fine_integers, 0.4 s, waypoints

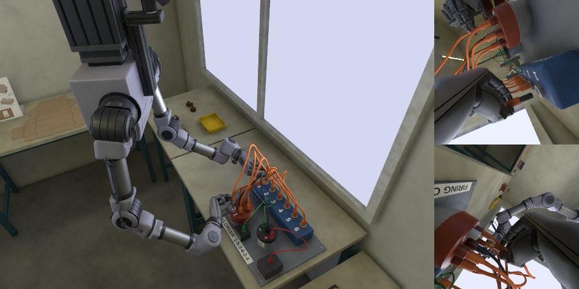R 368 -95 996, 78 62 -7, -62 78 4, 7, tips 14 33 125, 21 57 126, 5 55 126, -12 43 55, -28 40 51. L 536 85 975, 96 -17 -23, 16 99 -6, 9, tips 14 -34 124, 21 -59 126, 5 -57 126, -12 -43 56, -28 -40 51. Base. Camera 369 -908 1983, -4 77 -64, 100 0 -6
36823,-9485,99619,-5164,15836,5449,731,1416,3334,12464,2124,5652,12602,500,5478,12646,-1184,4350,5531,-2770,3995,5074,53617,8494,97497,1062,18042,-1681,946,1390,-3362,12413,2146,-5871,12565,500,-5744,12550,-1178,-4300,5595,-2778,-4033,5075,0,0,0

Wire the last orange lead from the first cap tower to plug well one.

37028,-9271,98420,-4868,15881,5049,0,1716,5845,11537,2026,4257,12067,500,4185,11987,-1165,4356,5527,-2740,3962,5108,53592,8554,97195,1052,18103,-1490,0,1726,-5780,11500,2047,-4588,11977,500,-4547,11998,-1170,-4309,5597,-2741,-3965,5057,9,-8,1
